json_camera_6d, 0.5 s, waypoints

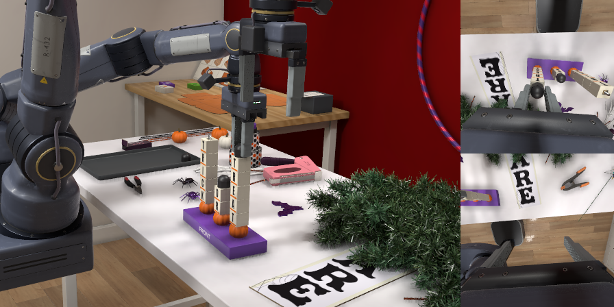R 59 -81 973, -3 96 27, 54 25 -80, 110. L 23 -10 1303, -3 96 27, -45 -26 86, 29. Base. Camera 571, 3 -96 -27
{"right": {"position": [0.059, -0.081, 0.973], "rotation": [0.841, -0.125, 0.527, 0.541, 0.245, -0.805], "gripper": 0.110}, "left": {"position": [0.023, -0.010, 1.303], "rotation": [-0.894, 0.096, -0.437, -0.447, -0.256, 0.857], "gripper": 0.029}, "base": [0.000, 0.000, 0.000]}

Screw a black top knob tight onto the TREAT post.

{"right": {"position": [0.059, -0.081, 0.973], "rotation": [0.841, -0.126, 0.526, 0.541, 0.244, -0.805], "gripper": 0.110}, "left": {"position": [0.024, -0.012, 1.303], "rotation": [-0.897, 0.094, -0.433, -0.442, -0.258, 0.859], "gripper": 0.040}, "base": [0.000, 0.000, 0.000]}
